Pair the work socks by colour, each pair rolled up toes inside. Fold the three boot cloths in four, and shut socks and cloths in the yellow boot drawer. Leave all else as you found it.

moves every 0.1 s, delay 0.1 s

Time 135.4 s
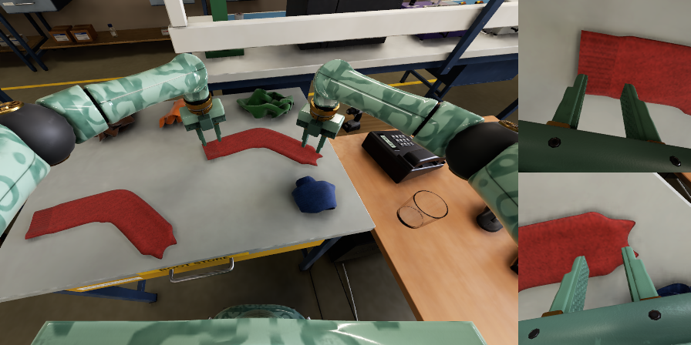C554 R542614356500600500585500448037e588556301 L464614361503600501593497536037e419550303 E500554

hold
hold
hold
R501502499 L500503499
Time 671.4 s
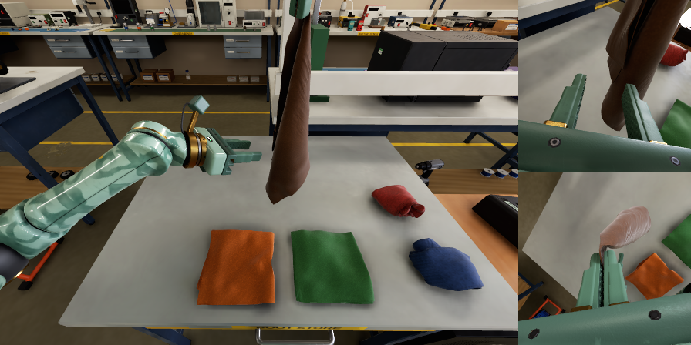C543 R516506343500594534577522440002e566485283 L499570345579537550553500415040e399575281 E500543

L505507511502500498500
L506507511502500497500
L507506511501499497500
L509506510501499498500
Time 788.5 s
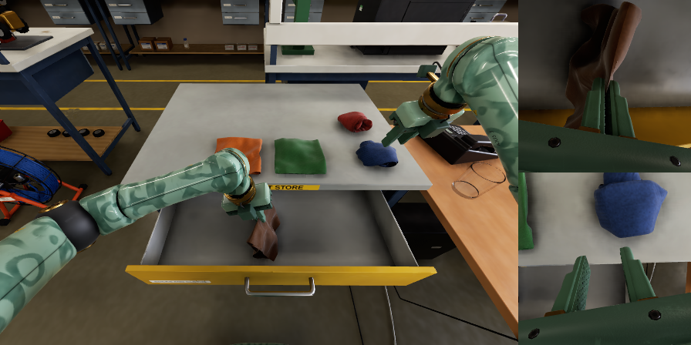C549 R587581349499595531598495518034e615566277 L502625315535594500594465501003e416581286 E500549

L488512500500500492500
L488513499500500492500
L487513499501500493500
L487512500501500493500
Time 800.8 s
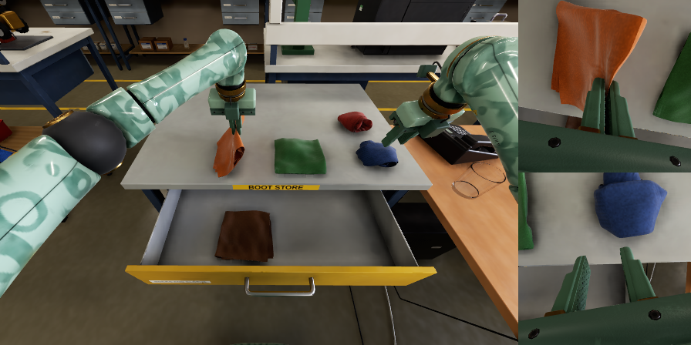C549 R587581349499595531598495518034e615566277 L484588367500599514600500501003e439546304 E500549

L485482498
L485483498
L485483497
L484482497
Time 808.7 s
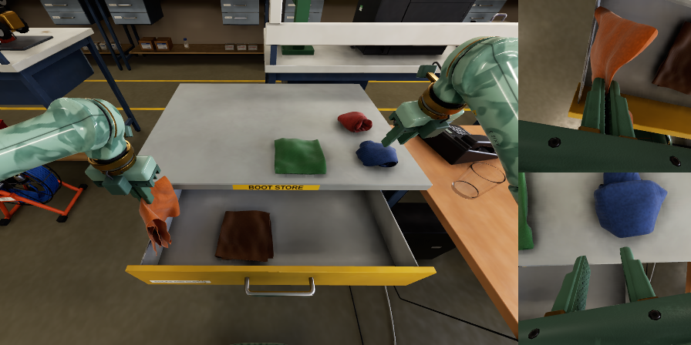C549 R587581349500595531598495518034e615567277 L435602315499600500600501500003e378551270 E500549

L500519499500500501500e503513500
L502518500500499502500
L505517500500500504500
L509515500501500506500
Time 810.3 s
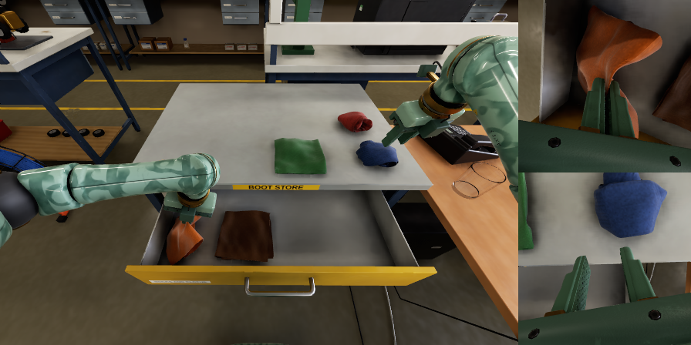C549 R587581349500595531598495518034e616566277 L452626315464593500593536501003e403562290 E500549

L514510500500500507500
L514510499500501507500
L514510499500500507500e526507507
L515510499500500507500
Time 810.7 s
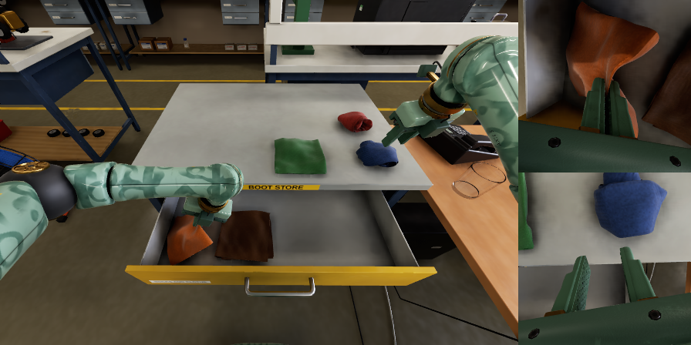C549 R587581349500595531598495518034e616566277 L458631315453588500588547500003e415563296 E500549

L515510499500500507500
L515509500501500507500
L515509500501500506500
L515508500500500506500
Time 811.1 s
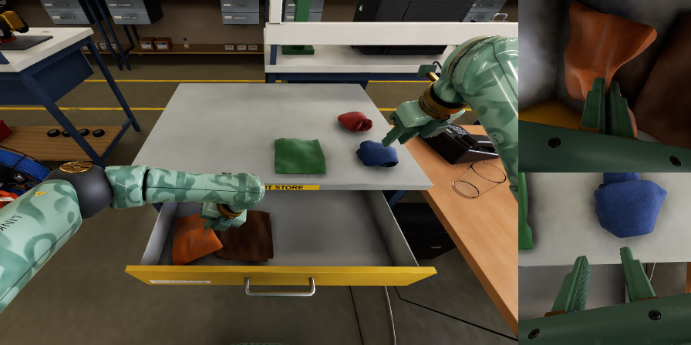C549 R587581349500595531598495518034e615566277 L465636315443582500582557501003e430566299 E500549

L515507499500500506500
L513505499500501505500
L509503499500501503500
L504501499
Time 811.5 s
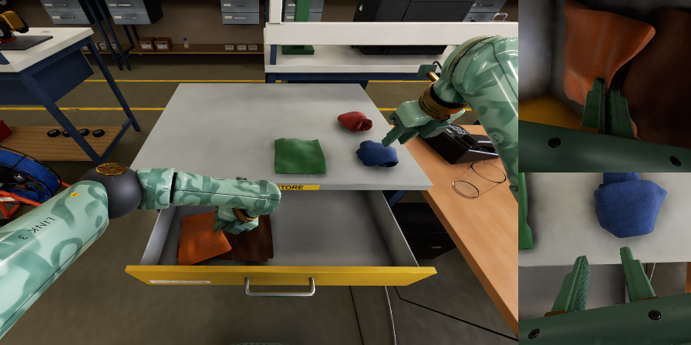C549 R587581349500595531598495518034e615566277 L470638315437578500578563500003e439567299 E500549

hold
hold
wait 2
L500500500500500500517
hold
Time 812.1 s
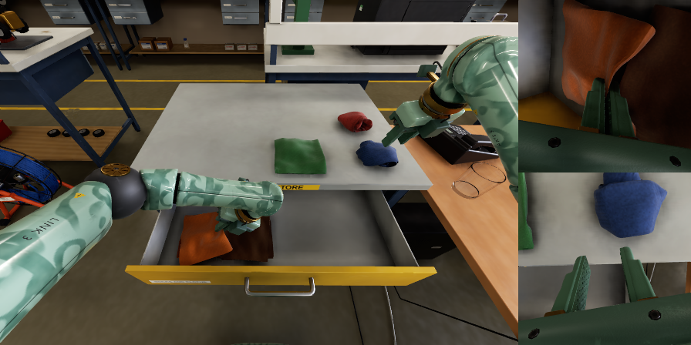C549 R587581349500595531598495518034e615566277 L471638315437578500578563500003e441567299 E500549

hold
hold
hold
hold
L509496500
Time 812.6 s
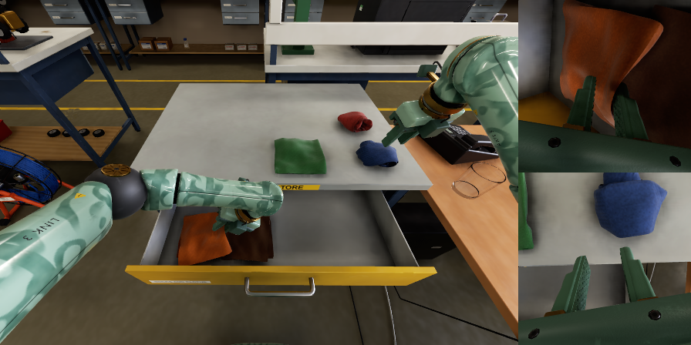C549 R587581349500595531598495518034e615566277 L471639315437578500578563500020e441567299 E500549

L518492500500499500500
L522482500500499498500e513490503
L521473500501500495500
L515467499501501492500
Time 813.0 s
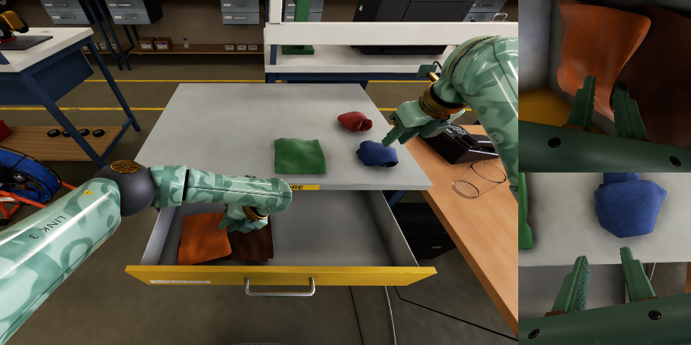C549 R587581349500595531598495518034e615566277 L477635315438578499578562501020e446565300 E500549

L507464499500501490500
L499463500499502489500
L492464501500502489500e466481503
L486466501500502488500e460486499
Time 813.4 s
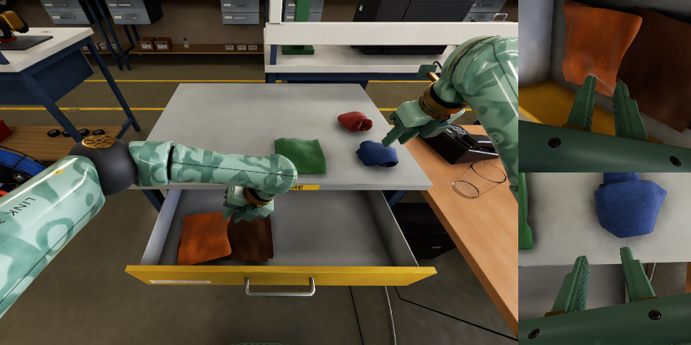C549 R587581349499595531598495518034e615566277 L481618315452587501587549499020e435552303 E500549

L481467500500503488500e457487496
L478469500500503489500e457488493
L477471501499503489500e458491490
L475472501500504490500e458494487
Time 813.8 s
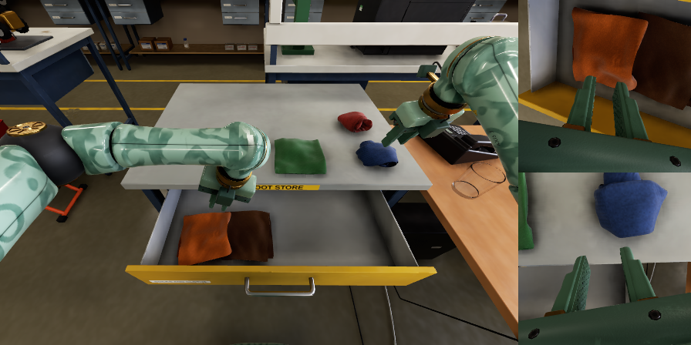C549 R587581349499595531598495518034e615567277 L473604316468595504595532495020e417548300 E500549

L472474501501505492500
L470476502501505494500
L469477502501505495500
L468478501502506496500
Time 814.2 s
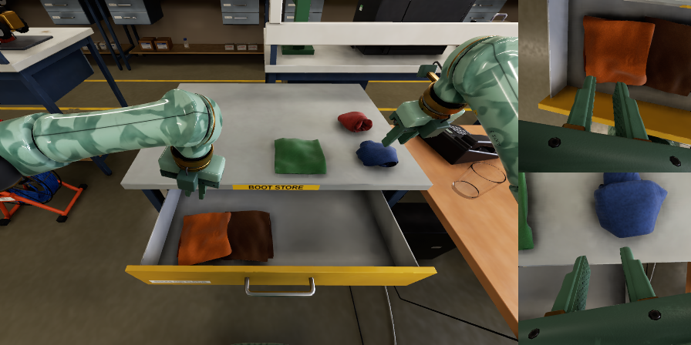C549 R587581349499595531598495518034e615566277 L461593317481598507597520488020e400545293 E500549

L467480501502506497500
L466482501502505497500e470501476
L466483502502505497500
L465485502501505497500
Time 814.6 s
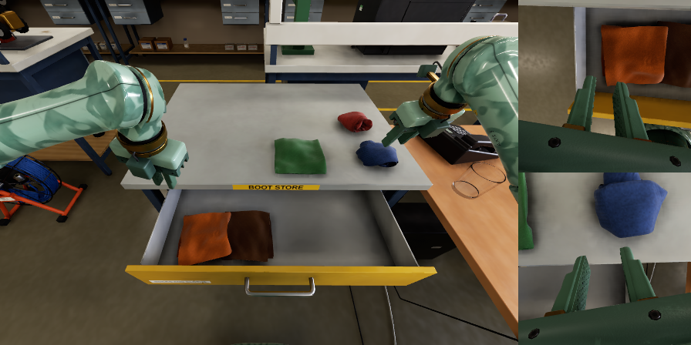C549 R587581349499595531598495518034e615566277 L448585317487598512597515481020e389544285 E500549

L464487501501505497500
L463489501502504496500
L463490501502504497500
L462492501501505497500
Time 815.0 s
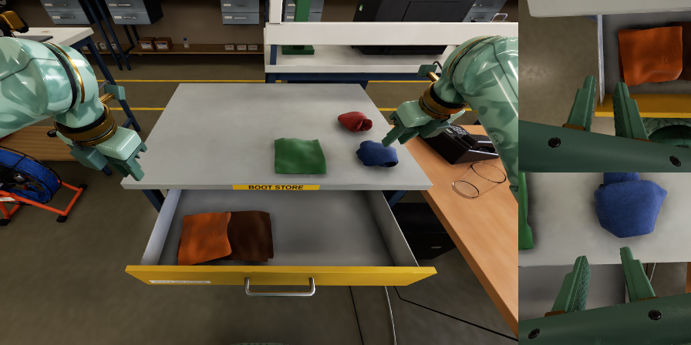C549 R587581349499595531598495518034e616566277 L430579318494599515596510474020e376544268 E500549

L464494502501505497500
L471496501502503498500e489503477
L480497501501502499500
L490499500
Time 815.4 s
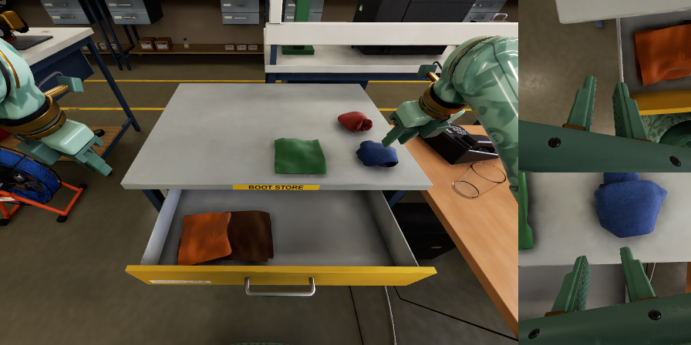C549 R587581349499595531598495518034e616566277 L418577319499598517595506468020e371545259 E500549

hold
hold
hold
hold
hold
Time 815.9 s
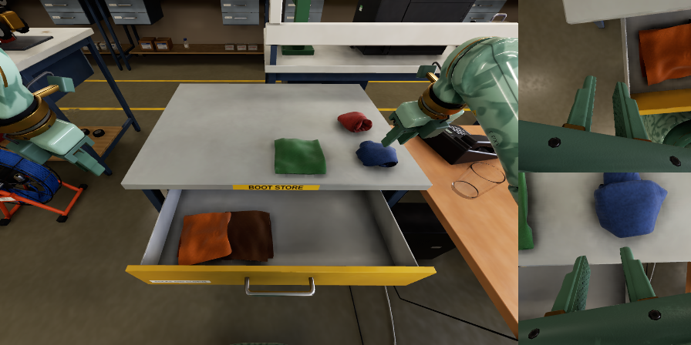C549 R587581349500595531598495518034e615567277 L415577319499599517594506467020e370545258 E500549

R491502503498502500506
R481505507496503501500
R472508512495504501500e479500521
R467511514494504501500e472501524
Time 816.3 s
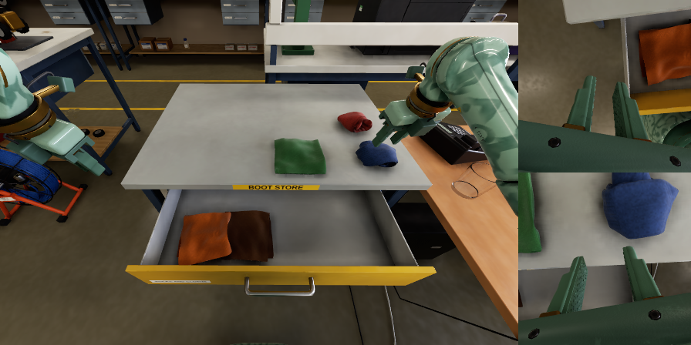C549 R582583351500596527599496515040e613566280 L415577319499599517594506467020e370545258 E500549

R464514515493504501500
R464516516493505501500
R466517517494505501500
R467519518495505501500 L500499500
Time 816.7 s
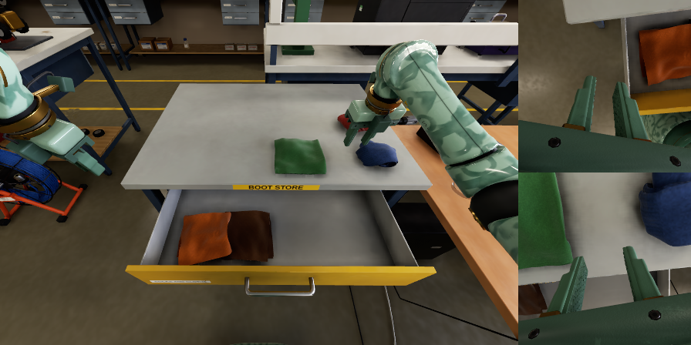C549 R566590358500599516600499508040e600565290 L415576319499599517594506467020e370545258 E500549

R468521517495505500500
R470522516495504500500
R477519513497503501500
R486513510499502501500
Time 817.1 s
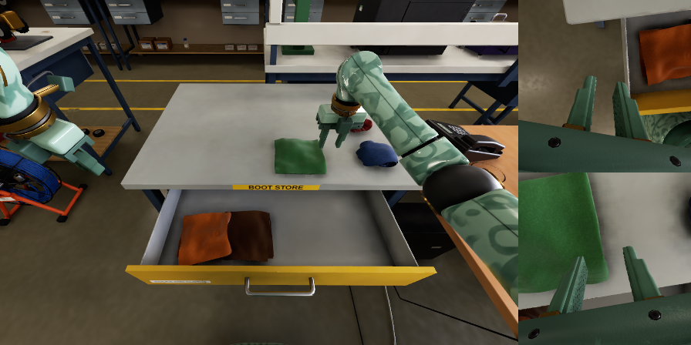C549 R552600366500600507600500501040e581565298 L415576319499599517594506467020e370545258 E500549

R493506505
hold
hold
hold
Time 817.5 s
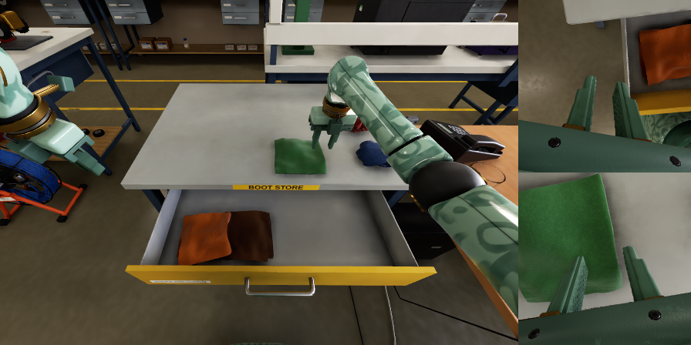C549 R550602368500600507600500501040e578564299 L415576319499599517594506467020e370545258 E500549

R501500499500500500500
R500501499
R500504500
R500507501
R501512501
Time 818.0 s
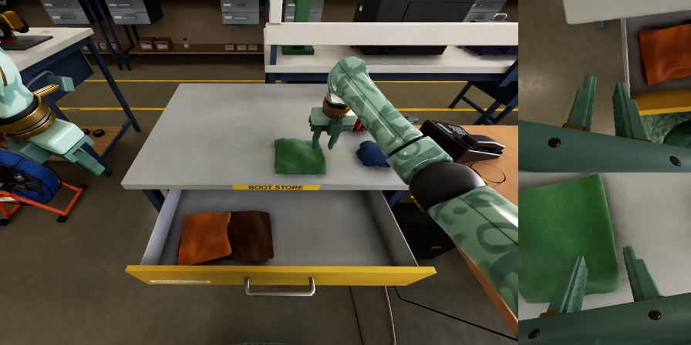C549 R550602368500600507600500501040e578565299 L415576319499599517594506467020e370545258 E500549

R501515501
R501516502
R500516502
R499513500
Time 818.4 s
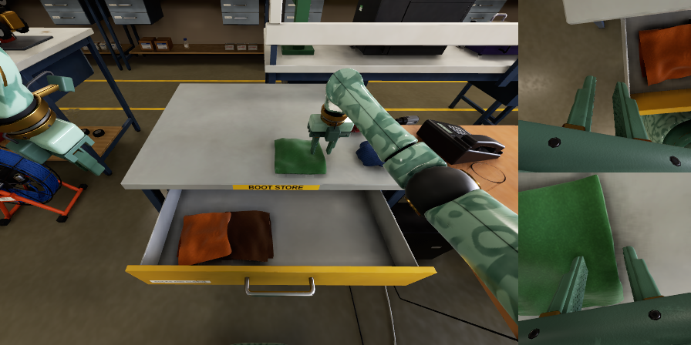C549 R551609368500600507600500501040e577567298 L415576319499599517594506467020e370545258 E500549

R500509500
hold
hold
hold
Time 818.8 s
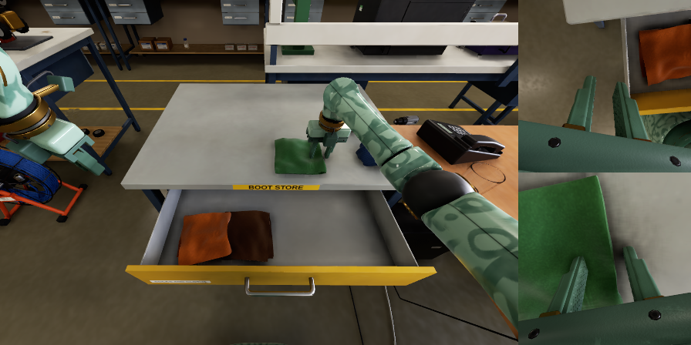C549 R551613369500600507600500501040e576568298 L415576319499599517594506467020e370545258 E500549

hold
hold
R500501499
hold
R500502500
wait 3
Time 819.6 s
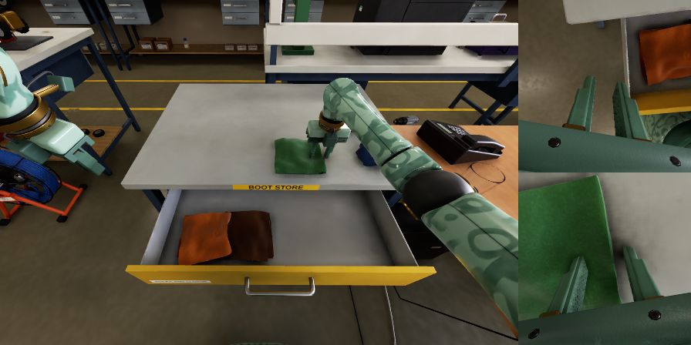C549 R551613369499600507600501501039e576568298 L415576319499599517594506467020e370545258 E500549

hold
hold
R500502500500500499460
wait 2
R501503499
hold
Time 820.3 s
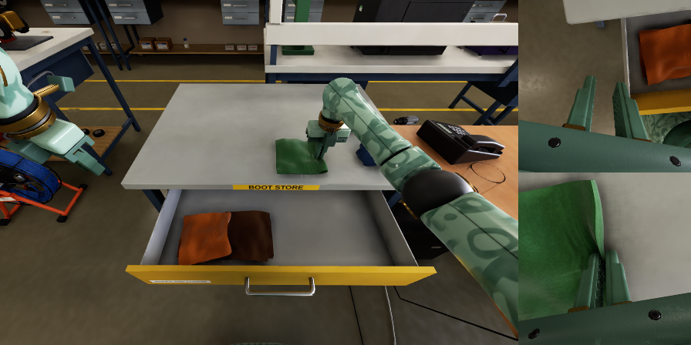C549 R551613369500600507600500501005e576568298 L415576319499599517594506467020e370545258 E500549

hold
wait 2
R500499499
R499495499
R498489499
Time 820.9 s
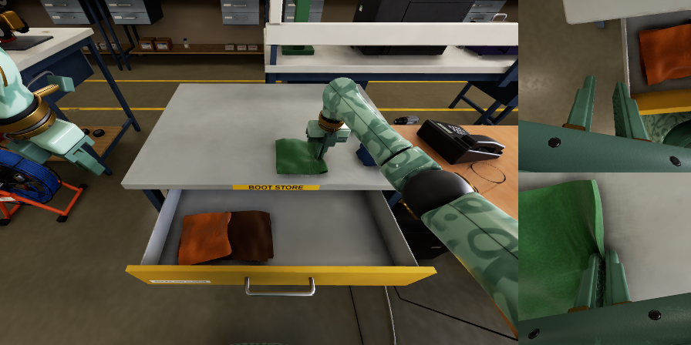C549 R550612369500600507600500501005e576568298 L415576319499599517594506467020e370545258 E500549

R496485499
R496484499
R496485499
R495485499
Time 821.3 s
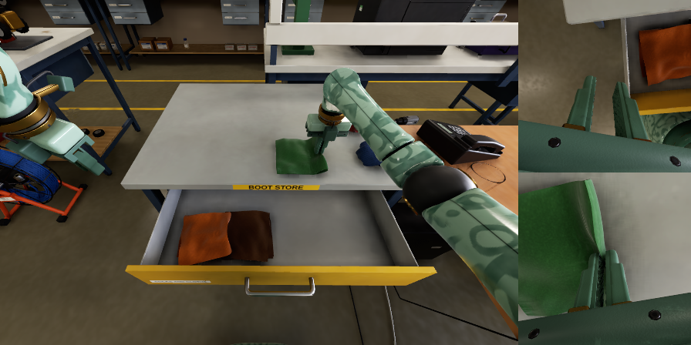C549 R549606368500600507600500501005e576566299 L415576319499599517594506467020e370545258 E500549

R494484499
R493485499
R493486499
R494489500
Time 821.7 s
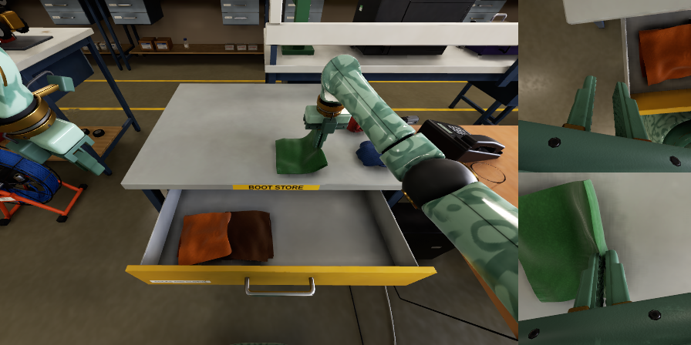C549 R546601368500600507600500501005e575564300 L415576319499599517594506467020e370545258 E500549

R496493500
R498496499
R499498499
hold
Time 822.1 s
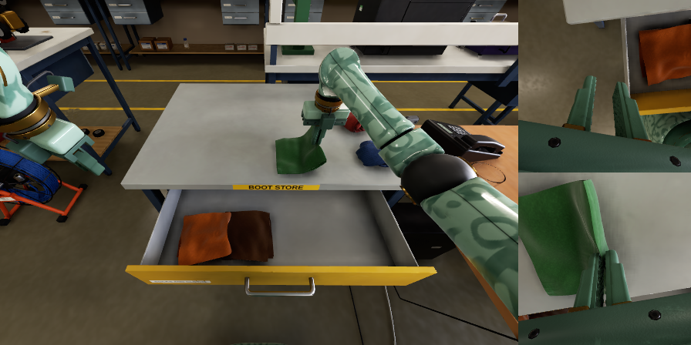C549 R545598368500600507600500501005e574562301 L415576319499599517594506467020e370545258 E500549

hold
R498495500
R495491499
R491486499
R488484499
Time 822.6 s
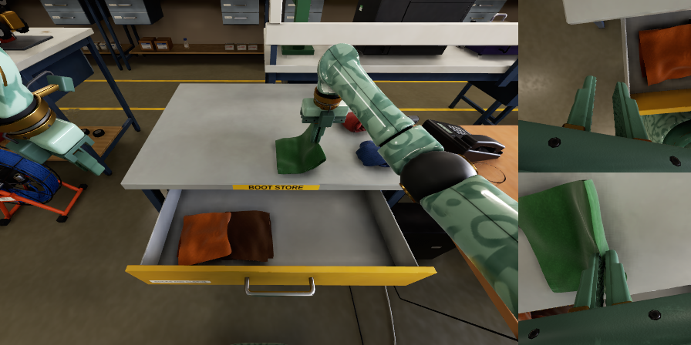C549 R543595368500600507600500501005e573561301 L415576319499599517594506467020e370545258 E500549

R488483499
R487482499
R488482499
R488483499
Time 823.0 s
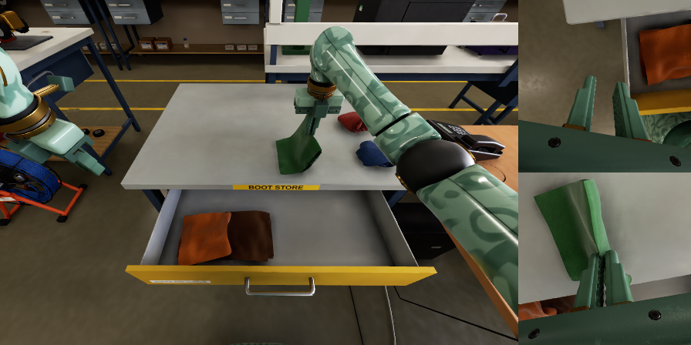C549 R538588368500600507600500501005e570556303 L415576319499599517594506467020e370545258 E500549

R487483498
R487483498
R487483498
R486484497
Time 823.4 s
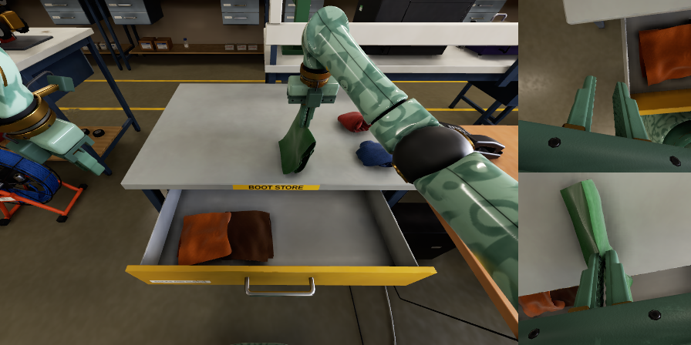C549 R531580367500600507600500501005e565550305 L415576319499599517594506467020e370545258 E500549

R487484497
R487484496
R488483494e499485502
R490483492499500500500e503482501
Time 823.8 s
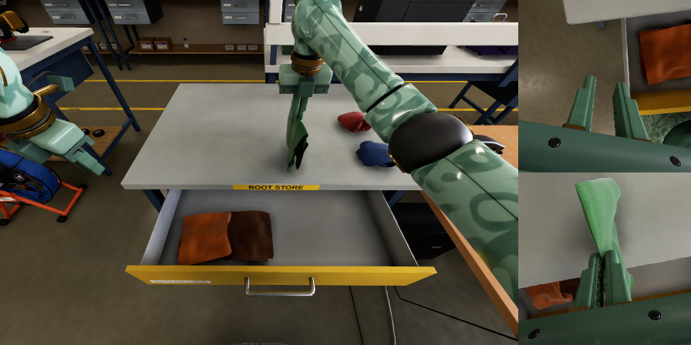C549 R525573366500600507600500501005e562544305 L415576319499599517594506467020e370545258 E500549

R493484489e507483501
R494485486499500501500e510484501
R496488488e510487500
R498492491499500500500e506490500
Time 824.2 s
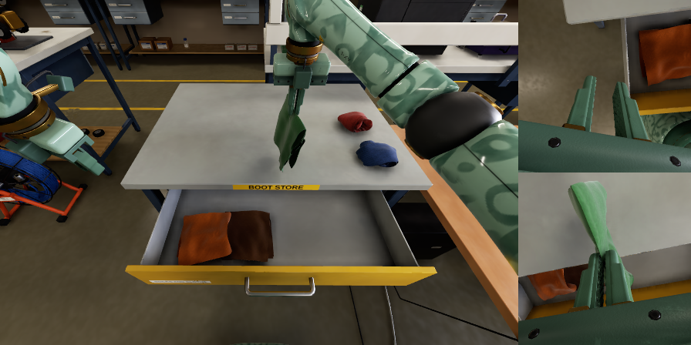C549 R523567362500600506600500501005e565539306 L415576319499599517594506467020e370545258 E500549

R499497495
hold
R500499499
hold
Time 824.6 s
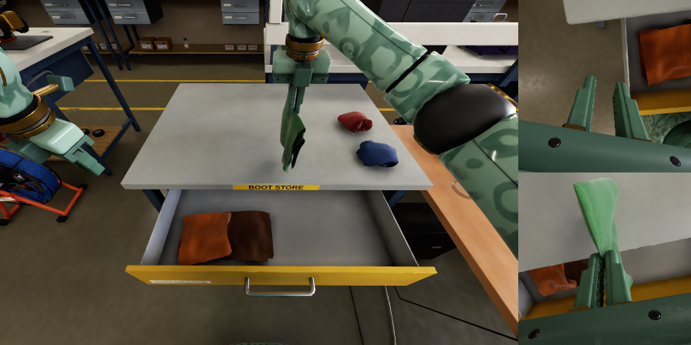C549 R522566360500600505600500501005e567536306 L415576319499599517594506467020e370545258 E500549

hold
hold
hold
hold
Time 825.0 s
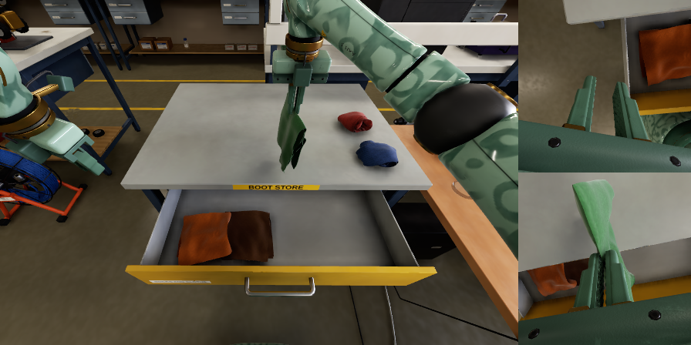C549 R522566360500600505600500501005e567536306 L415576319499599517594506467020e370545258 E500549

hold
hold
hold
hold
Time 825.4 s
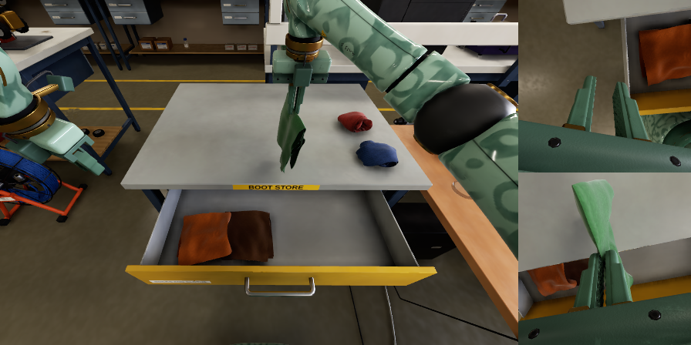C549 R522566360500600505600500501005e567536306 L415576319499599517594506467020e370545258 E500549

hold
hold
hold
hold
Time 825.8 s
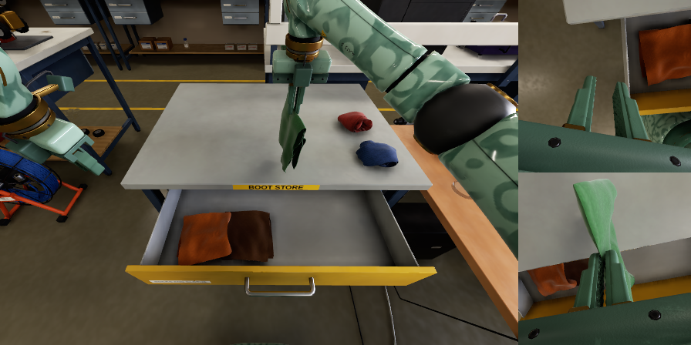C549 R522566360500600505600500501005e567536306 L415576319499599517594506467020e370545258 E500549

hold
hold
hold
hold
